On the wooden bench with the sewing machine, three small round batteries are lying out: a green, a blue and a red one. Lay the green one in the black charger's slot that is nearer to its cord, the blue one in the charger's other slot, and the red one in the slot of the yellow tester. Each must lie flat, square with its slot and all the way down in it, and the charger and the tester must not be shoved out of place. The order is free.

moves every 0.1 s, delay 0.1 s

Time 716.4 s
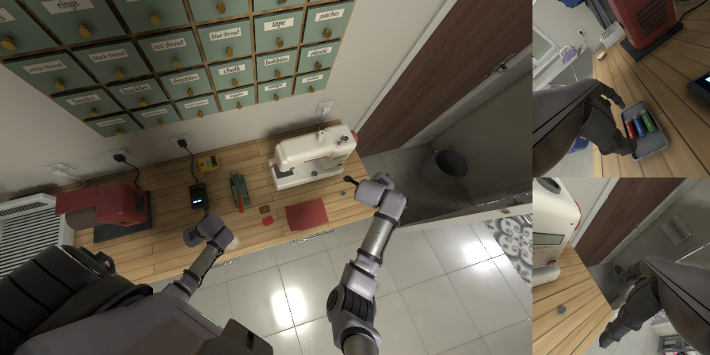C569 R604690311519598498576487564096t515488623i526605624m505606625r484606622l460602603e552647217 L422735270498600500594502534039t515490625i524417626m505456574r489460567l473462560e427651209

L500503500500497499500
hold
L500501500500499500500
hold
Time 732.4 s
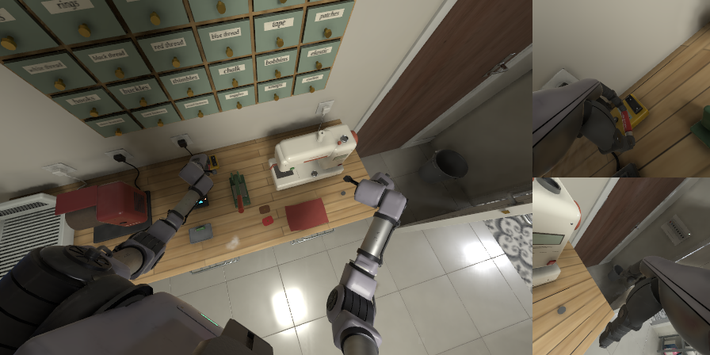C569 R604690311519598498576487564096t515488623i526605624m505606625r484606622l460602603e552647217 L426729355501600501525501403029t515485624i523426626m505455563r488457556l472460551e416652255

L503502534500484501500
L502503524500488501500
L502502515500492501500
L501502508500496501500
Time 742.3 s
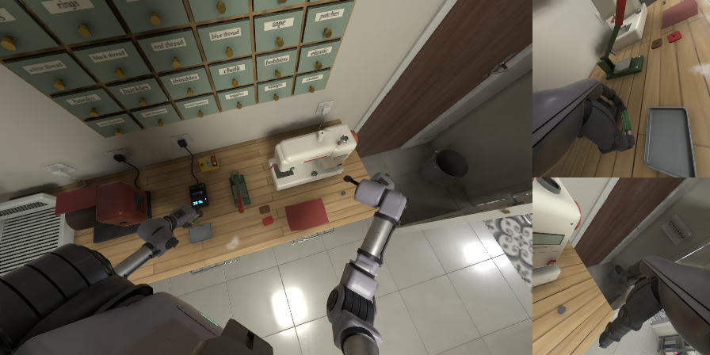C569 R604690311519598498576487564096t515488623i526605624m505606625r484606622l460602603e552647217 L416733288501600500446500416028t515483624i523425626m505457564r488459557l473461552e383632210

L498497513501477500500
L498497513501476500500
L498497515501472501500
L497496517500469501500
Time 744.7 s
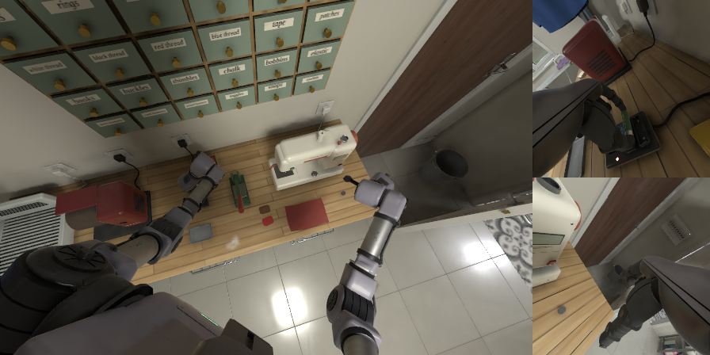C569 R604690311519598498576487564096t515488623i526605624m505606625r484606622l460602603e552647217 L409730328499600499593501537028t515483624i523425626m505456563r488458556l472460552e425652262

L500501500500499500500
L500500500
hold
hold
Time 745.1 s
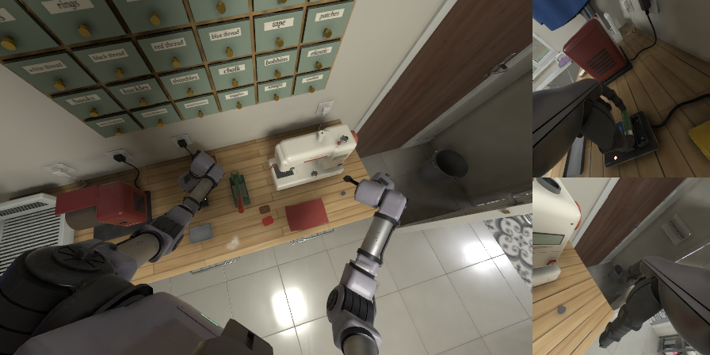C569 R604690311519598498576487564096t515488623i526605624m505606625r484606622l460602603e552647217 L409730328499600500592501538028t515483624i523425626m505456563r488458556l472460552e425652263

hold
L500503500
L500506501500499500500
L500510501
L500513501500499500500
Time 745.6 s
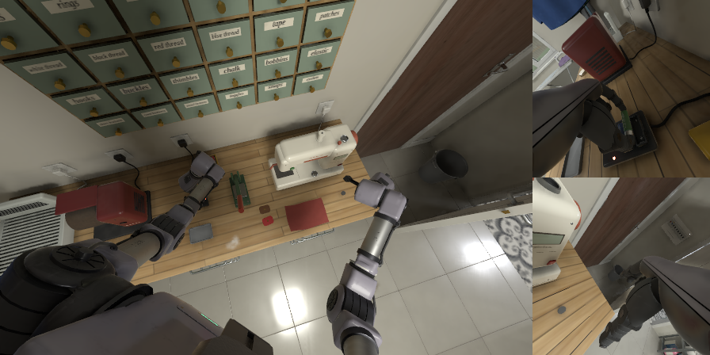C569 R604690311519598498576487564096t515488623i526605624m505606625r484606622l460602603e552647217 L409732329499600500592501539028t515483624i523425626m505456563r488458556l472460552e426652264

L500515500500499500500
L500514501
L500510501
L500506500
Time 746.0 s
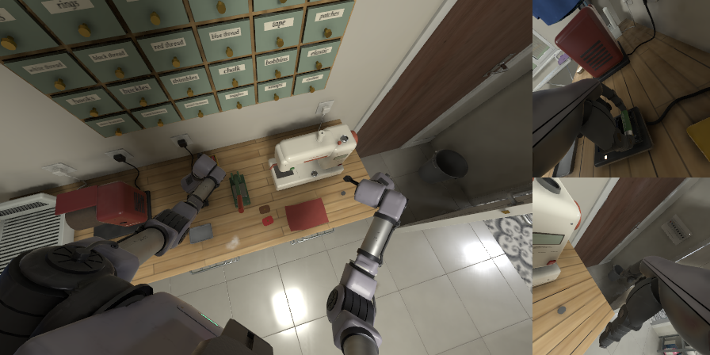C569 R604690311519598498576487564096t515488623i526605624m505606625r484606622l460602603e552647217 L409738329499600499592501540028t515483624i523425626m505456563r488458556l472460552e430651268

L500504500
hold
L500501500
hold
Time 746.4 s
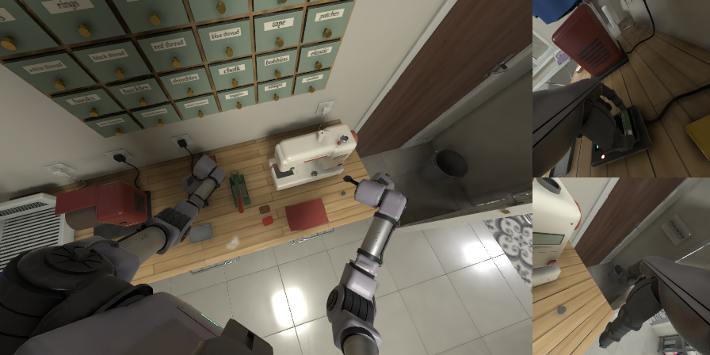C569 R604690311519598498576487564096t515488623i526605624m505606625r484606622l460602603e552647217 L409739329499600500592501540028t515483624i523425626m505456563r488458556l472460552e430650268

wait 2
Lt501496499i500504499
Lt499500500i500501500
Lt500501500i500499500
hold
Lt500501500i500499500
Lt500501500i500499500
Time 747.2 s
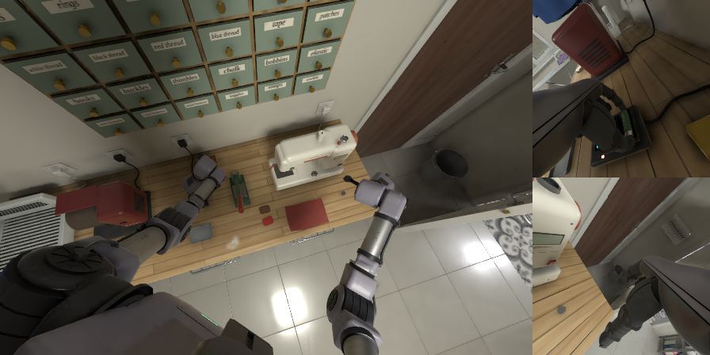C569 R604690311519598498576487564096t515488623i526605624m505606625r484606622l460602603e552647217 L409739329499600500592501540031t514485624i523423626m505456563r488458556l472460552e430650268

Lt500505500i500495500m500500501
Lt501505500i501494500m500501505r500502505l500501504
Lm500502507r500502506l501502505
Lm500501507r500502507l501502505
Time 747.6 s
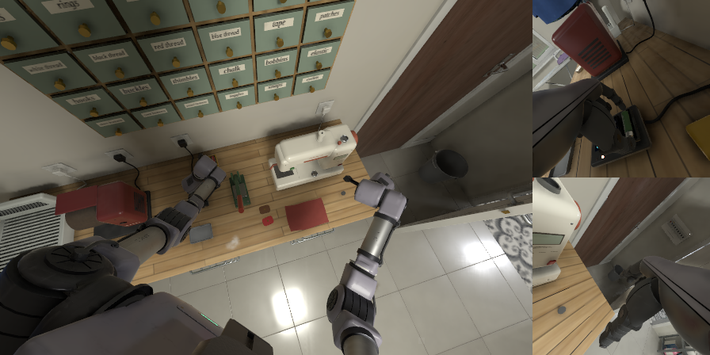C569 R604690311519598498576487564096t515488623i526605624m505606625r484606622l460602603e552647217 L409739329499600500592501540037t515489624i524418626m505457566r488459558l473461554e430650268

Lm500500506r500500505l500501504
Lm500499504r500500504l500500503
Lm500499503
L500499500
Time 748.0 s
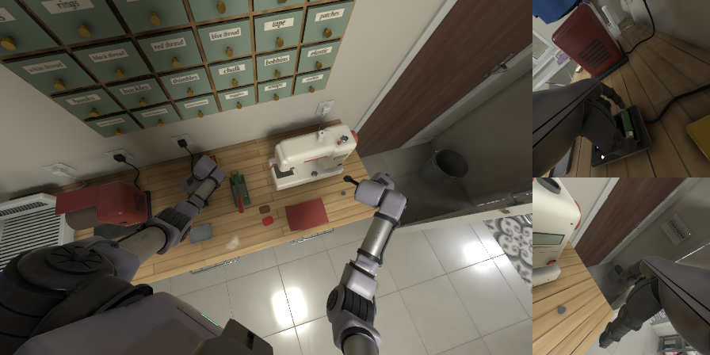C569 R604690311519598498576487564096t515488623i526605624m505606625r484606622l460602603e552647217 L409739329499600500592501540039t515491624i524417626m505457573r489460565l473463559e430650268

L500495500
L499489500
L499480499
L499470498
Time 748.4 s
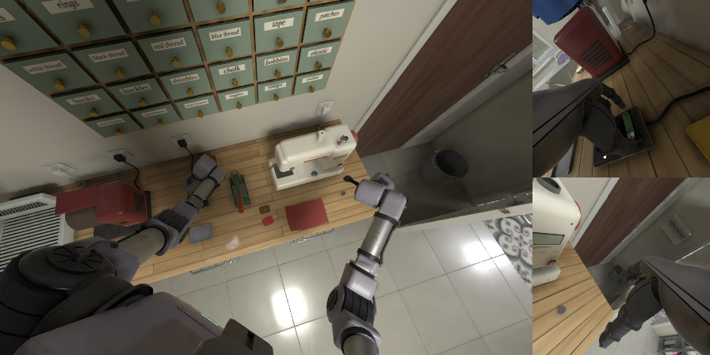C569 R604690311519598498576487564096t515488623i526605624m505606625r484606622l460602603e552647217 L409736329499600500592501540039t515491624i524417626m505456574r489460566l473462559e427651265

L497463493500503500500
L492459487500507500500
L487465478499511500500
L483477471499514500500
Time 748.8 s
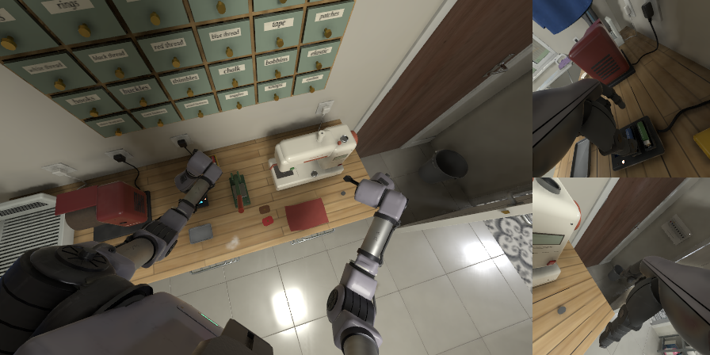C569 R604690311519598498576487564096t515488623i526605624m505606625r484606622l460602603e552647217 L407720325499600500594501533039t515491624i524417626m505456574r489460566l473462559e415652253

L484490472499513500500
L487497478500510500500
L493500488500506500500
L496500494500503500500
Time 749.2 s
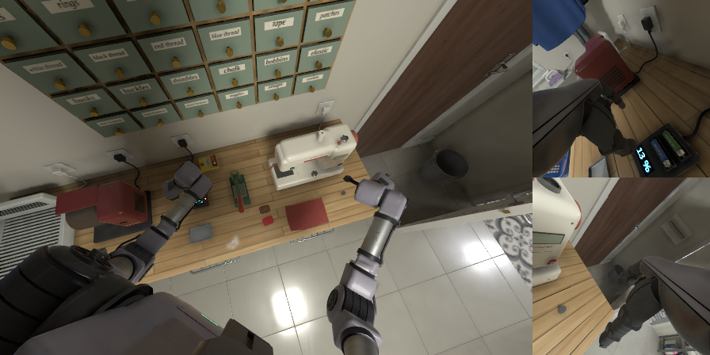C569 R604690311519598498576487564096t515488623i526605624m505606625r484606622l460602603e552647217 L401715315499600500599501517039t515491624i524417626m505456574r489460566l473462559e405650241

L499500498500501500500
hold
hold
L500500500
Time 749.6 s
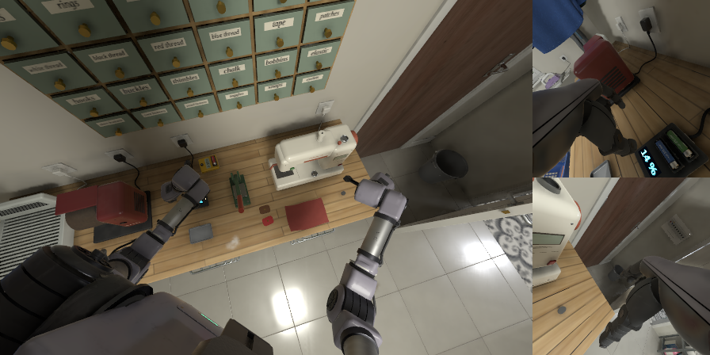C569 R604690311519598498576487564096t515488623i526605624m505606625r484606622l460602603e552647217 L400715313498600500599501515039t515491624i524417626m505456574r489460566l473462559e404650240

hold
hold
hold
hold
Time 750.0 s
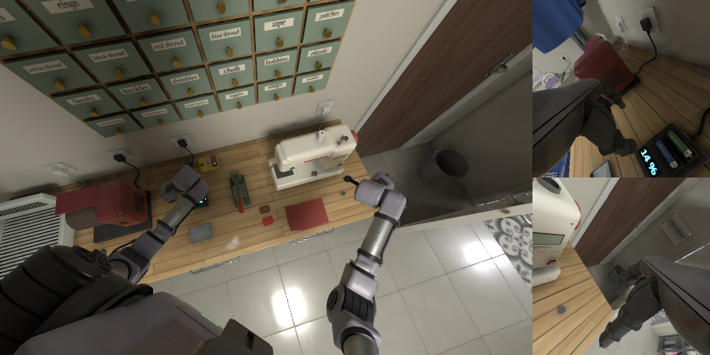C569 R604690311519598498576487564096t515488623i526605624m505606625r484606622l460602603e552647217 L400715313499600500599501515039t515491624i524417626m505456574r489460566l473462559e404650240

hold
hold
hold
hold
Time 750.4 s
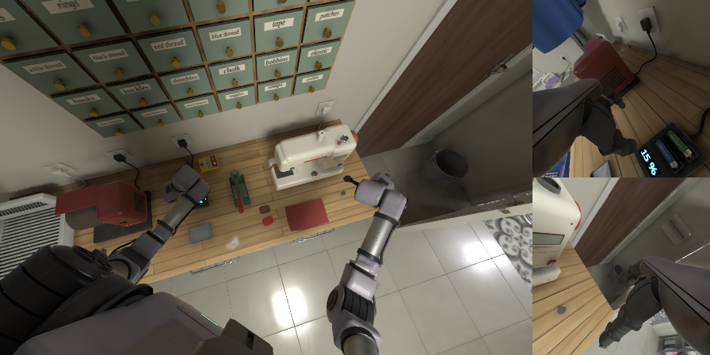C569 R604690311519598498576487564096t515488623i526605624m505606625r484606622l460602603e552647217 L400715313498600500599501515039t515491624i524417626m505456574r489460566l473462559e404650240

done
